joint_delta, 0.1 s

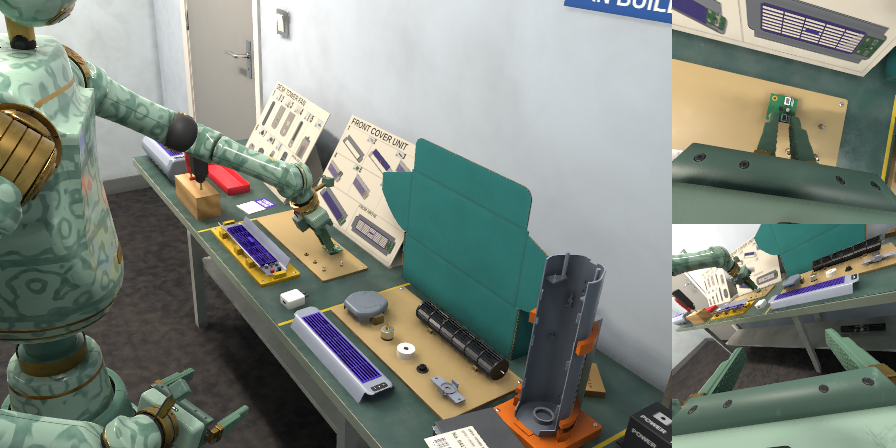R joints -33 33 2 102 -62 47 -116, 295 -255 74, 66 71 -25, 68 -71 -20, 110. L joints 55 30 -68 62 56 -67 -106, 616 287 47, 42 12 -90, 29 -96 0, 16. Torso joints 373. Base. Camera 279 -1115 814, 22 87 -44, 97 -24 2

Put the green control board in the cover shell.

L504483499459497524476500 B500500500
